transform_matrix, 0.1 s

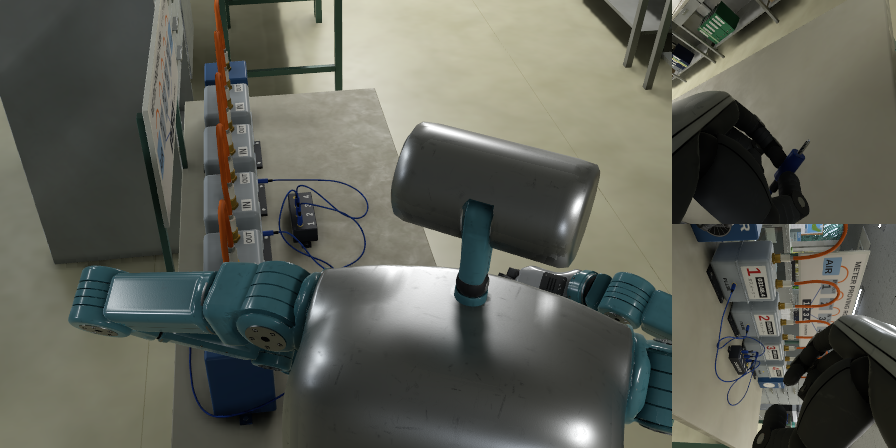R 442 -70 261, 70 25 -67, -10 96 26, 13, tips 18 28 106, 17 67 107, 7 44 74. L 271 253 62, 0 5 -100, -88 47 2, 1, tips 18 -35 106, 19 -57 107, 6 -46 63. Base. Camera -593 -30 1204, 74 22 -63, 28 -96 -1
right matrix: -0.704 -0.098 0.703 0.442 0.118 0.961 0.252 -0.070 -0.700 0.260 -0.665 0.261; gripper: 0.013; thumb: 0.018 0.028 0.106; index: 0.017 0.067 0.107; middle: 0.007 0.044 0.074
left matrix: -0.471 -0.882 0.004 0.271 -0.881 0.471 0.047 0.253 -0.044 0.019 -0.999 0.062; gripper: 0.001; thumb: 0.018 -0.035 0.106; index: 0.019 -0.057 0.107; middle: 0.006 -0.046 0.063
base: 0.000 0.000 0.000

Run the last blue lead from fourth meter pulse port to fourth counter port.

right matrix: -0.704 -0.098 0.703 0.442 0.118 0.960 0.252 -0.070 -0.700 0.260 -0.665 0.261; index: 0.018 0.066 0.107
left matrix: -0.358 -0.933 0.028 0.294 -0.931 0.359 0.067 0.239 -0.073 -0.002 -0.997 0.062; gripper: 0.000; thumb: 0.019 -0.046 0.101; index: 0.022 -0.046 0.100
